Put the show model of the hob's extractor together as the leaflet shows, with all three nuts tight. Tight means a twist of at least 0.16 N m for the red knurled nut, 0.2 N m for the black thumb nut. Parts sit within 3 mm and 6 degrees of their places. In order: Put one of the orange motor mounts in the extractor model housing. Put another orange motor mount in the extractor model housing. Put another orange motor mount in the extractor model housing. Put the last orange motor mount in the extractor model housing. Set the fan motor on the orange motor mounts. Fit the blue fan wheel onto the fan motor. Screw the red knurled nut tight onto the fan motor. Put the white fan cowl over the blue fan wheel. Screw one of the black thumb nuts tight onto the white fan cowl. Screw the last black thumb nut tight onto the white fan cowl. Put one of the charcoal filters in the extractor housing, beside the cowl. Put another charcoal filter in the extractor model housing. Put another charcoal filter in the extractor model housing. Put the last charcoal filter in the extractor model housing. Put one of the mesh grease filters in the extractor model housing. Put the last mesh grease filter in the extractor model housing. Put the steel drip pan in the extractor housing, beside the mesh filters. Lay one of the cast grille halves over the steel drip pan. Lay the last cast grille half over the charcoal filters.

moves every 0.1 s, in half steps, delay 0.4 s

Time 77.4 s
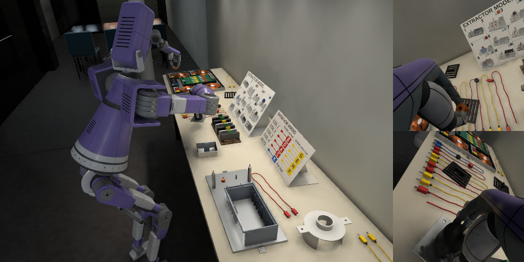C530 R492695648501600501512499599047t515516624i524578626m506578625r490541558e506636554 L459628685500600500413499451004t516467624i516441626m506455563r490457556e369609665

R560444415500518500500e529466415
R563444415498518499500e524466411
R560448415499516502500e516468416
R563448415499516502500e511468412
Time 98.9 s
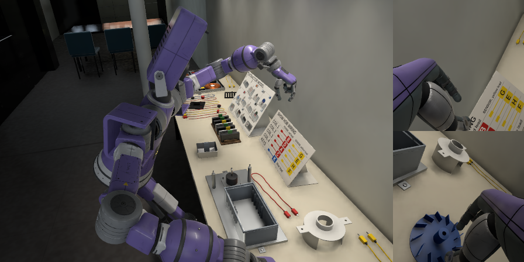C530 R537700373500600500594500534024t515520624i515574625m506544575r490540566e449620366 L591628540500600500408500539016t515475624i515431625m507457574r490460566e519609598

R518530523
R518534520
R512536514
R505534506e519506504
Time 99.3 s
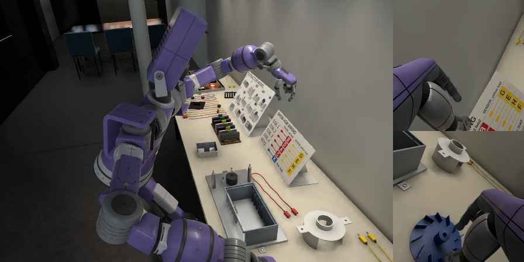C530 R538701374500600500594500534024t515520624i515574625m506544575r490540566e450621366 L591628540500600500408500539016t515475624i515431625m507457574r490460566e519609598

R502532501
R500524500
R497516500
R500506500
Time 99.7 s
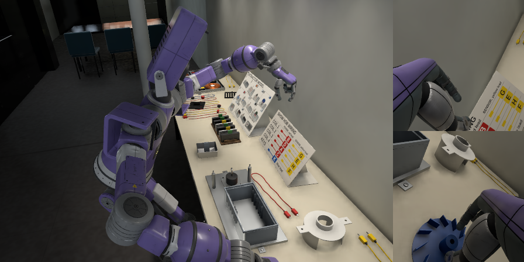C530 R541708377500600500594500534024t515520624i515574625m506544575r490540566e455623367 L591628540500600500408500539016t515475624i515431625m507457574r490460566e519609598

hold
hold
Rt500503500i500498500
Rt500505500i500495500
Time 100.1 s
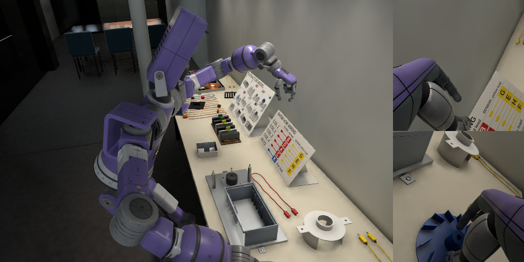C530 R541712377500600500594500534024t515520624i515574625m506544575r490540566e457625368 L591628540500600500408500539016t515475624i515431625m507457574r490460566e519609598

Rt500505500
Rt500504500i500495500
Rt500504500i500495500
Ri500495500
Rt500504500i500495500
Rt500504500i500495500
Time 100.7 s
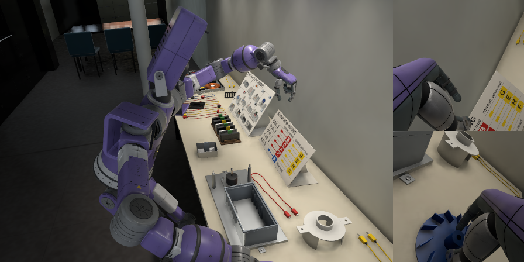C530 R541712377500600500594500534018t515524624i516570625m506543575r490540566e457625368 L591628540500600500408500539016t515475624i515431625m507457574r490460566e519609598

Rt500499500i500499500
Rt500506499i500493498m500500499r500500499
Rt501512497i502487496m500500497r500500497
Rt501518494i502484494
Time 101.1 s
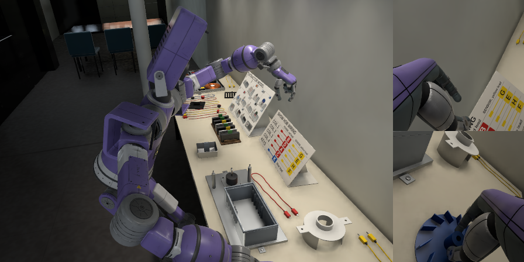C530 R542712377500600500594500534012t515528624i516565626m506543575r490540566e457625368 L591628540500600500408500539016t515475624i515431625m507457574r490460566e519609598

R500496500m500500497r500500497
R500480503t501515496i502486496m500500497r500500497
R499458509500498500500t501509498i501491498m500500497r500500497
R499434526500492500500t501507498i501492498m500500497r500500497
R496420544500486500500m500500497r500501497
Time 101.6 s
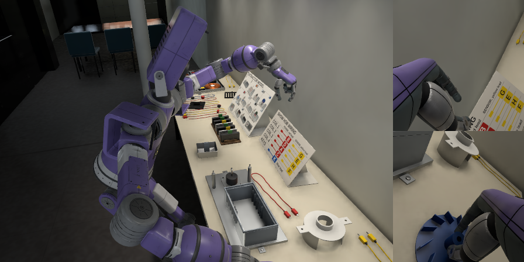C530 R541712377500600500594500534009t515529624i515562625m506544572r490540564e457625368 L591628540500600500408500539016t515475624i515431625m507457574r490460566e519609598

R494412560502482501500t501509498m500500497
R493414569502480501500t501511498i502490497m500500497r500501498
R491428582500480503500t501513497i502488496m500500497r500501498
R490442596500480500500t501514496i502486496
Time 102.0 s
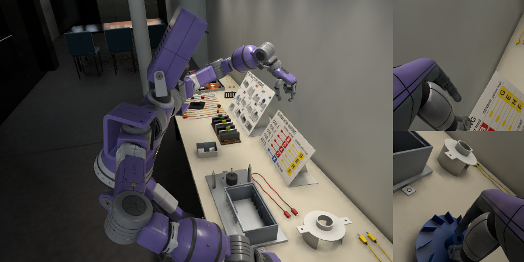C530 R541703381500600500593500537010t515529624i515563625m506544568r490540560e454622367 L591628540500600500408500539016t515475624i515431625m507457574r490460566e519609598

R488462607500480500500t501516495i502485495m500501498r500501499e514486500
R490478608502480501500t502518495i503483495e532488503
R489488612502480501500t502517495i503483494
R488492614502480501500
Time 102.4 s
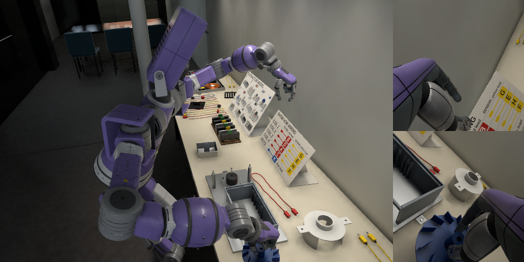C530 R540686396500600500587501550009t515529624i516562625m506544564r490542557e451617366 L591628540500600500408500539016t515475624i515431625m507457574r490460566e519609598

R488490614500480500500t501511497i501488496r500501499
R488490614500480500500t502513496i502487495
R487492611502480501500t501512497i501488496
R488492614502480501500t501510497i501490497e573498522
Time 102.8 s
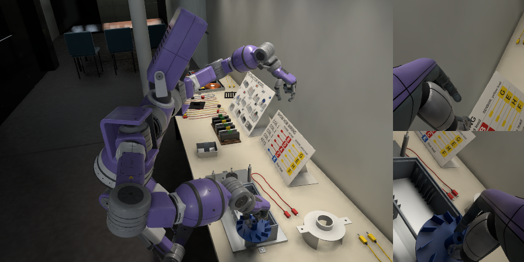C530 R537682418500600500579500561009t515530624i516562626m506545563r490543556e456615367 L591628540500600500408500539016t515475624i515431625m507457574r490460566e520609598

R489492615503478500500t501508498i501493498e580494530
R488490614501478498500r500499501
R487492611500478500500
R487492611500480500500
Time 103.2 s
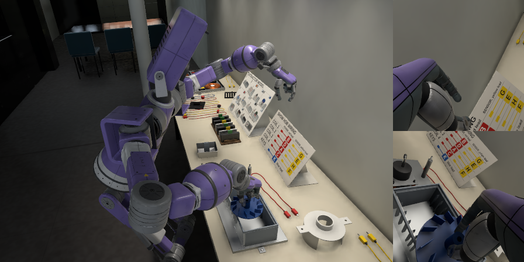C530 R535680441499600500570501572010t515529624i515562625m506545563r490544555e467616369 L591628540500600500408500539016t515475624i515431625m507457574r490460566e520609597

R488492614502480501500
R489492612502480501500e583502569
R490492611501478498500e579500576
R487494611501478498500e574504582
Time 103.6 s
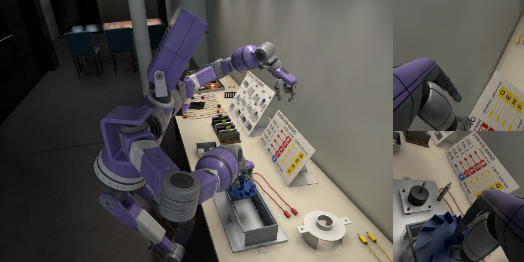C530 R532678467500600500557501582010t515529624i516563625m506545563r490543556e489616380 L591628540500600500408500539016t515475624i515431625m507457574r490460566e519609598

R487504604501478498500e564510582
R488512592502480501500e553510577
R494524560500484500500t501510498i501490498e532516552
R498530528501488498500t501511497i501488497
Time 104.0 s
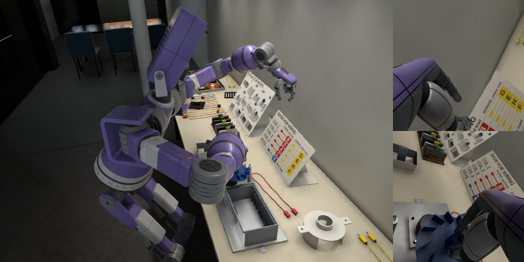C530 R530677487500600500545500589010t515529624i516563625m506545563r490543556e502616391 L591628540500600500408500539016t515475624i515431625m507457574r490460566e519609598

R499522504t501513497i502487496
Rt501507498i502492497r500501499
Ri501492498
Rt501508498r499500500 L500500500
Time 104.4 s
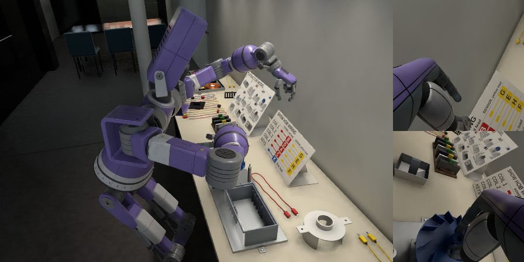C530 R529680503499600499534501594010t515530624i515563626m506545563r490543556e513619406 L591628540500600500408500539016t515475624i515431625m507457574r490460566e520609598

R500502500r500499501
R498508499
R496516499501500498500
R496520499
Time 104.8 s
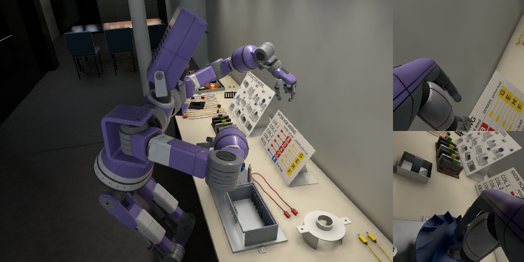C530 R529682503500600500532500595010t515529624i515563625m506545563r490543555e513621406 L591628540500600500408500539016t515475624i515431625m507457574r490460566e519609598

R498520499
hold
R500506500
hold
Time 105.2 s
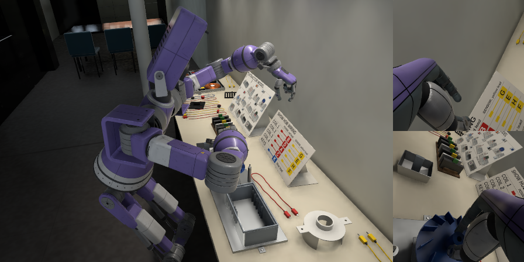C530 R528685503501600501532499595010t515529624i515563626m506545563r490542556e513622406 L591628540500600500408500539016t515475624i515431625m507457574r490460566e519609598

R500500500
R500502500
R500516500
R500534500
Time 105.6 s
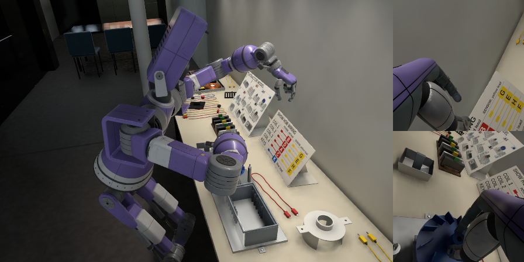C530 R528687503501600501532499595010t515529624i515563626m506545563r490542556e512624406 L591628540500600500408500539016t515475624i515431625m507457574r490460566e519609598

R500540500
R500538500
R501528498
R501518498
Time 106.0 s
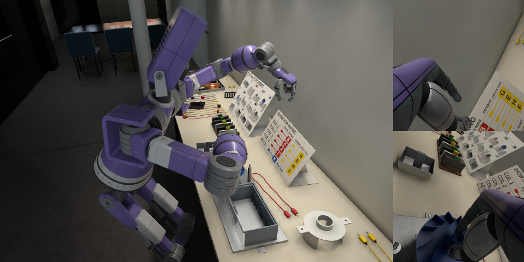C530 R528689503501600501532499595010t515529624i515563626m506545563r490542556e512625406 L591628540500600500408500539016t515475624i515431625m507457574r490460566e519609598

R500508500
R500504500t499507498m500500501
hold
hold
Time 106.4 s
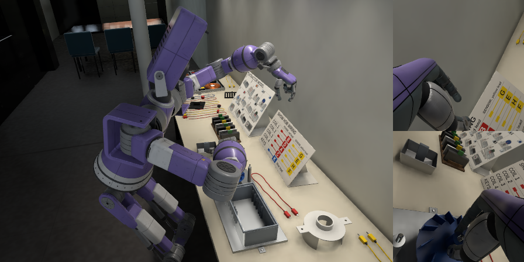C530 R528696502501600501532499595010t515529624i515563626m506545563r490542556e511631407 L591628540500600500408500539016t515475624i515431625m507457574r490460566e519609598

Rt500504499i501496499
Rt501500500i500499500m500500499
Rt501499500i500501500
Rt500498500i499502500
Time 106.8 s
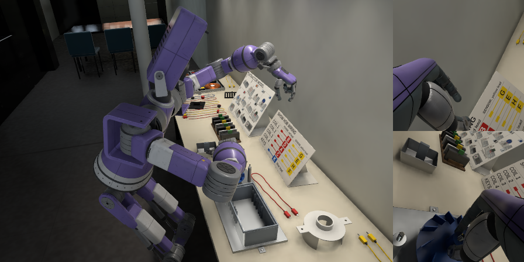C530 R528696503501600501532499595010t515529624i515563626m507545563r490542556e511631407 L591628540500600500408500539016t515475624i515431625m507457574r490460566e519609598

Rt500498500i500502500
Rt500497500i500503500
Rt500492500i500508500m500498503r500499503
Rt500487500i500513499m500499507r500499505
Rt500484500i500516499m500499509r500499505
Rt500483500i500517500r500499505
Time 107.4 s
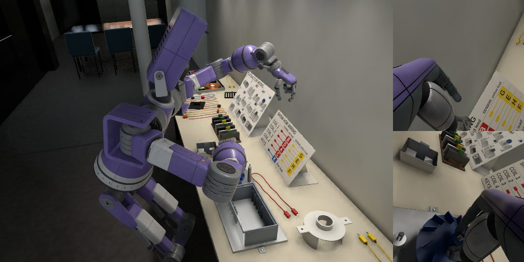C530 R528696502501600501532499595013t515527624i515566626m507545563r490542556e511631407 L591628540500600500408500539016t515475624i515431625m507457574r490460566e519609598

Rt500484500m500500504r500499504
Rt500482500i500515500m500501502r500499503
Rt500480499i500517499m500501502r500500502
Rt499480498i499511498
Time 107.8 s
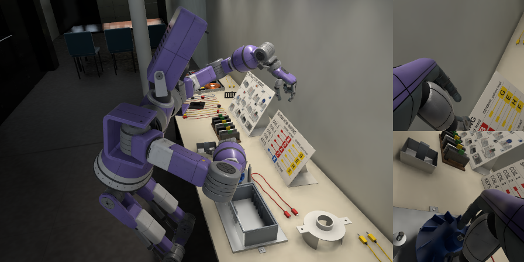C530 R528696503501600501532499595029t515516624i515578625m507543569r490541561e511631407 L591628540500600500408500539016t515475624i515431625m507457574r490460566e519609598

Rt499480497i499509498
Rt498480497i498506499
R500496493t498480497
R500478493t499487499i499499501e503476495
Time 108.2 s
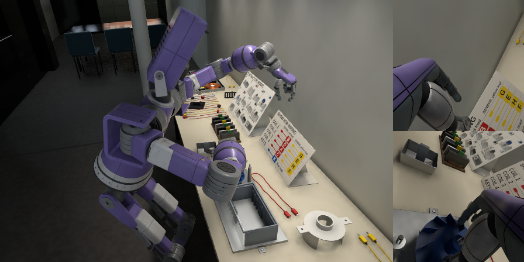C530 R528696503501600501532499595040t516511625i516589626m507544574r490540565e512631407 L591628540500600500408500539016t515475624i515431625m507457574r490460566e519609598

R510458483500508500500t501505501i500489502m500500499r500500499
R527446465500518500500t501520502i501480502m500500497r500500497
R548448446500528500500t501524500i501479500
R560458432500534500500t500497499i500504499m500500501r500500501
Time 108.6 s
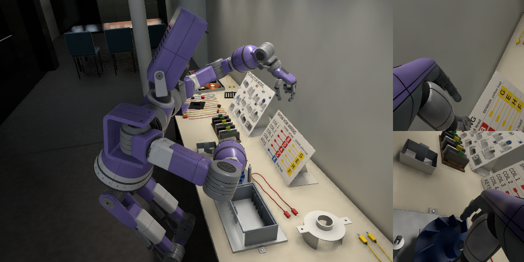C530 R528696503501600501532499595054t514502624i515598624m507544574r490540566e512631407 L591628540500600500408500539016t515475624i515431625m507457574r490460566e520609598

R568472425500536500500t500493499i500509499
R571486421499536502500t500489500i500511500e473482461
R575494418499536502500t500496500i500504500r500500501e474486467
R574496420500536500500e479492475
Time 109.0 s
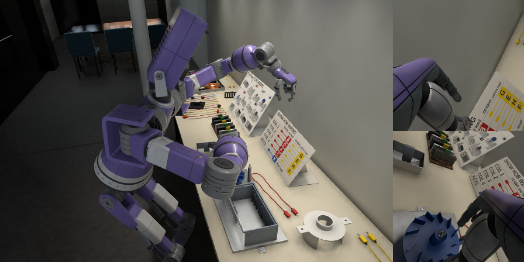C530 R533686496501600501542499591034t515513625i515579626m507544572r490540563e510624402 L591628540500600500408500540016t515475624i515431625m507457574r490460566e520609597

R574498420500536500500e479494475
R573498417498538499500
R575496418498536499500
R571498421498534499500
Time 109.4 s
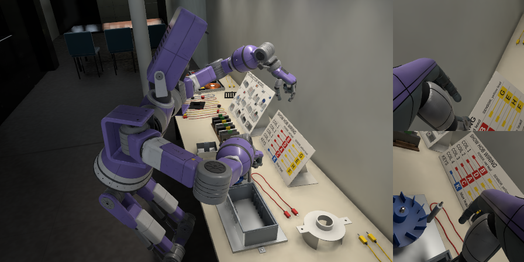C530 R548682481500600500564500577048t515504624i515590626m507544574r490540566e504620393 L591628540500600500408500539016t515475624i515431625m507457574r490460566e520609598

R573498417500534500500
R573498417500534500500e500496500
R574498420498534499500e503492502
R574496420498534499500e509496509
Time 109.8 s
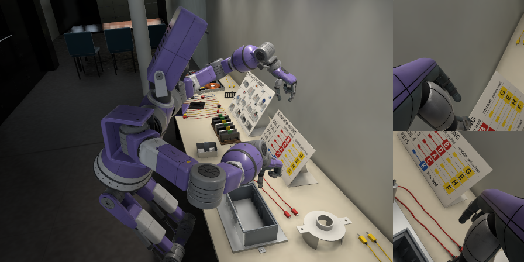C530 R562682464500600500581500558049t515503624i515590626m507544574r490540566e500619389 L591628540500600500408500539016t515475624i515431625m507457574r490460566e520609598

R573496422498534499500e511500513
R574496420500534497500e517500517
R569506424498534499500
R558516436500532500500
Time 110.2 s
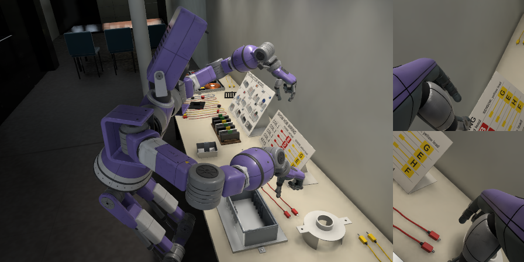C530 R578681447500600500593500537049t515503624i515590626m507544574r490540566e500619389 L591628540500600500408500539016t515475624i515431625m507457574r490460566e520609598

R541522456500528500500
R523532475498520499500
R507526493498512499500
R501514498
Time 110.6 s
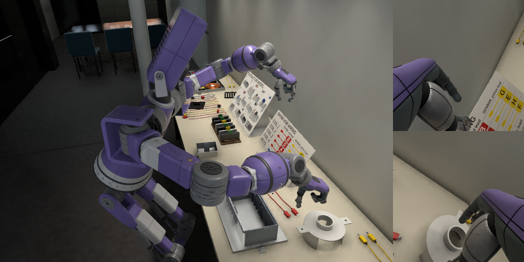C530 R592681431500600500599500514049t515503624i515590626m507544574r490540566e503619392 L591628540500600500408500539016t515475624i515431625m507457574r490460566e520609598

hold
R499502502
hold
R503504502500496500500
